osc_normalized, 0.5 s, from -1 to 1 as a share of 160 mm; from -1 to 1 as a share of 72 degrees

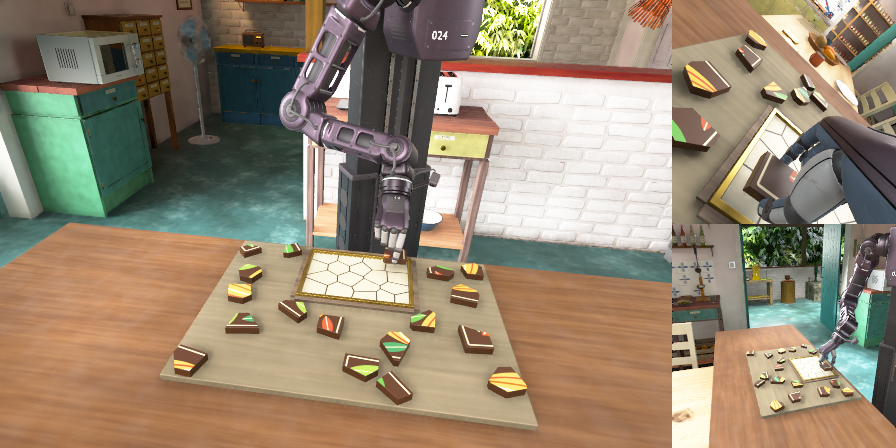R 322 -196 55, 0 0 -100, 87 -50 0, 23, tips 12 15 104, 12 63 105, 5 38 53, -8 35 47, -18 35 43. Base. Camera 926 -572 497, -81 33 -48, 35 93 4

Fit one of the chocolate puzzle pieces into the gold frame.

[-0.018, 0.035, -0.022, 0.008, -0.001, -0.004, 0.79, 0.000, 0.000, 0.000, 0.000, 0.000, 0.000, 0.000, 0.000, 0.000, 0.000, 0.000, 0.000, 0.000, 0.000, 0.000, 0.000, 0.000, 0.000]
